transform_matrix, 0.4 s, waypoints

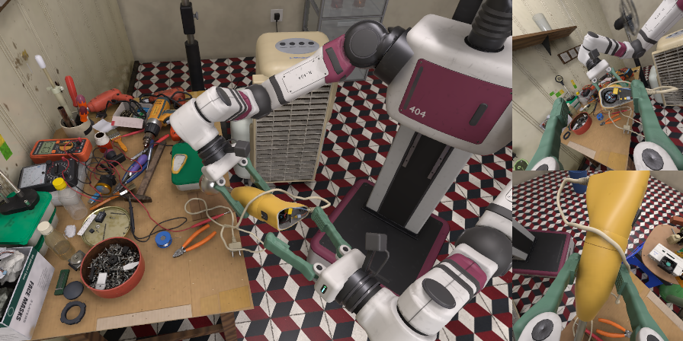R 464 -233 235, -4 72 -69, 98 -10 -16, 55. L 515 -99 323, -23 -97 0, -95 22 -23, 100. Camera 797 35 813, -52 -41 -75, -62 78 0
right matrix: 0.189 0.981 -0.039 0.464 0.685 -0.103 0.722 -0.233 0.704 -0.163 -0.691 0.235; gripper: 0.055
left matrix: -0.223 -0.947 -0.231 0.515 0.056 0.224 -0.973 -0.099 0.973 -0.230 0.003 0.323; gripper: 0.100

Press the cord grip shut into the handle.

right matrix: 0.187 0.982 -0.039 0.463 0.684 -0.101 0.722 -0.233 0.705 -0.161 -0.690 0.237; gripper: 0.046
left matrix: -0.272 -0.930 -0.247 0.501 -0.107 0.285 -0.953 -0.103 0.956 -0.232 -0.177 0.315
